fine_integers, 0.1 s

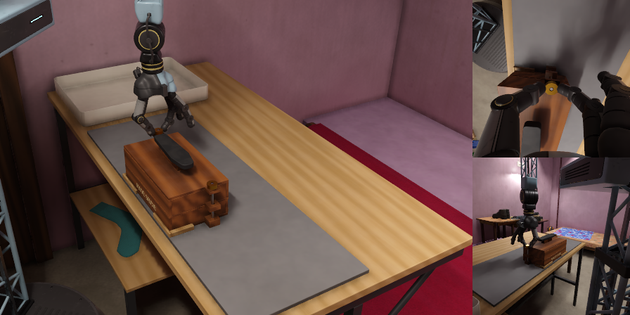R 391 337 148, 1 1 -100, 67 74 2, 21, tips 0 -23 175, 30 95 176, 0 21 178, -30 95 176. Camera 889 -1025 891, -16 85 -51, 98 20 2
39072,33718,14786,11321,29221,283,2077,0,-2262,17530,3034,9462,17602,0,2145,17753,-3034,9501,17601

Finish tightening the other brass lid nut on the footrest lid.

39085,33714,14760,11352,29207,286,569,0,-1410,17247,3034,9529,17578,0,957,17360,-3034,9488,17610
